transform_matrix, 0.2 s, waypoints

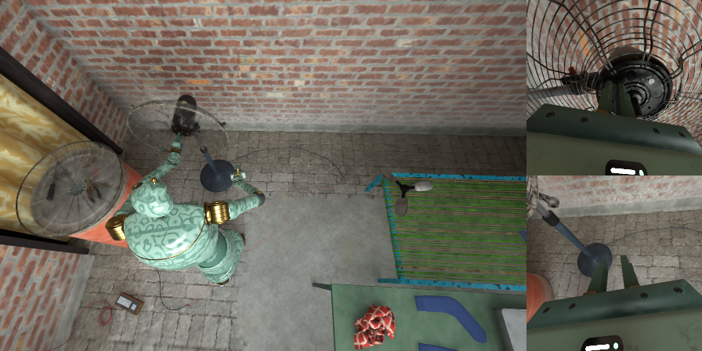R 521 -307 732, 74 3 -67, 5 -100 1, 24. L 741 57 996, 98 -19 0, -8 -38 92, 9. Base. Camera -274 -460 2359, 40 -2 -91, -14 -99 -4
right matrix: 0.666 0.049 0.744 0.521 0.043 -0.999 0.027 -0.307 0.745 0.014 -0.667 0.732; gripper: 0.024
left matrix: 0.169 -0.076 0.983 0.741 0.906 -0.382 -0.185 0.057 0.389 0.921 0.005 0.996; gripper: 0.009
base: 0.000 0.000 0.000

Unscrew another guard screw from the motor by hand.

right matrix: 0.665 0.049 0.745 0.521 0.043 -0.999 0.027 -0.307 0.745 0.014 -0.667 0.732
left matrix: 0.182 0.007 0.983 0.739 0.980 0.082 -0.182 0.057 -0.082 0.997 0.008 0.996; gripper: 0.000
